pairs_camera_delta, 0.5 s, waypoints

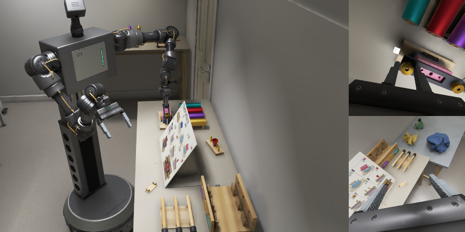R -249 64 1362, 53 84 -7, -69 38 -62, 106. L -59 -93 2059, 0 85 52, 28 50 -82, 36. Base. Camera 1968, 0 -85 -53

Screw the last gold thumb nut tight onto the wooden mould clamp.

R: position x=+0 y=+0 z=+0 | L: position x=+1 y=+0 z=+0 rotation rx=+0.6 ry=-51.7 rz=-31.8 | base forward=+0 left=+0 turn_left=+0.0
